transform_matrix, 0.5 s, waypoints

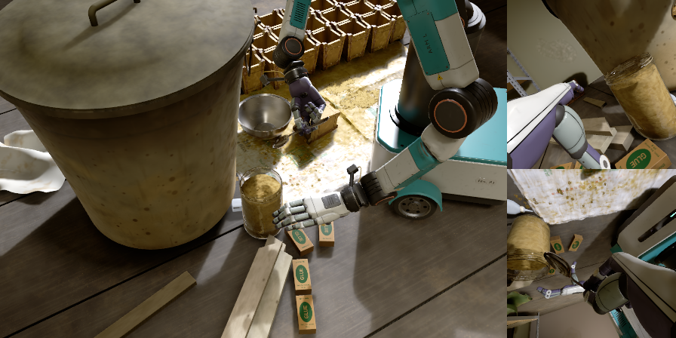R 319 183 279, -8 99 -9, -62 -12 -77, 0, tips 15 41 121, 24 53 121, 6 55 123, -8 29 64, -17 31 56. L 295 373 135, 50 9 -86, -75 -45 -48, 93, tips 15 36 105, 21 -128 101, 4 -130 105, -13 -131 101, -31 -123 78. Camera 185 1193 1204, 18 -67 -72, -98 -21 -4
right matrix: 0.779 -0.622 -0.078 0.319 0.005 -0.119 0.993 0.183 -0.627 -0.774 -0.090 0.279; gripper: 0.000; thumb: 0.015 0.041 0.121; index: 0.024 0.053 0.121; middle: 0.006 0.055 0.123; ring: -0.008 0.029 0.064; little: -0.017 0.031 0.056
left matrix: 0.429 -0.754 0.497 0.295 -0.891 -0.445 0.093 0.373 0.151 -0.482 -0.863 0.135; gripper: 0.093; thumb: 0.015 0.036 0.105; index: 0.021 -0.128 0.101; middle: 0.004 -0.130 0.105; ring: -0.013 -0.131 0.101; little: -0.031 -0.123 0.078

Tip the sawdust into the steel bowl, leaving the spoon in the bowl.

right matrix: 0.779 -0.622 -0.077 0.320 0.004 -0.118 0.993 0.183 -0.627 -0.774 -0.089 0.279; thumb: 0.017 0.052 0.116; index: 0.022 0.047 0.119; middle: 0.006 0.051 0.120; ring: -0.008 0.029 0.063; little: -0.017 0.031 0.057
left matrix: 0.190 -0.680 0.708 0.336 -0.811 -0.515 -0.277 0.375 0.553 -0.522 -0.649 0.153; thumb: 0.015 0.037 0.105; index: 0.021 -0.128 0.100; ring: -0.013 -0.130 0.101
